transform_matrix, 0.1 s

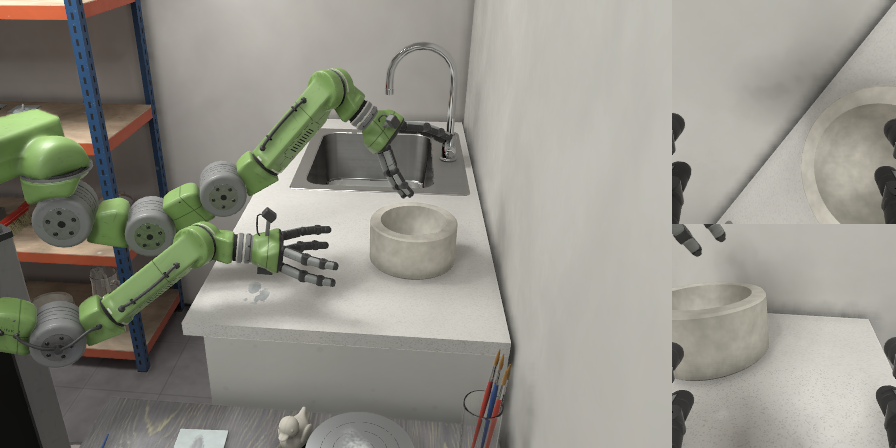R 534 488 92, 70 70 -15, 71 -71 1, 126, tips 18 -74 147, 18 74 147, -18 74 147, -18 -74 147. L 596 736 224, 66 42 -62, -12 -75 -65, 126, tips 18 74 147, 18 -74 147, -18 -74 147, -18 74 147. Camera 1223 -316 705, -57 69 -46, 77 63 -1
right matrix: 0.103 0.706 0.701 0.534 0.112 -0.708 0.697 0.488 0.988 0.007 -0.152 0.092; gripper: 0.126; thumb: 0.018 -0.074 0.147; index: 0.018 0.074 0.147; middle: -0.018 0.074 0.147; ring: -0.018 -0.074 0.147
left matrix: 0.740 -0.120 0.662 0.596 -0.501 -0.754 0.424 0.736 0.449 -0.645 -0.618 0.224; gripper: 0.126; thumb: 0.018 0.074 0.147; index: 0.018 -0.074 0.147; middle: -0.018 -0.074 0.147; ring: -0.018 0.074 0.147

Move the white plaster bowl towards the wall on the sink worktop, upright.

done
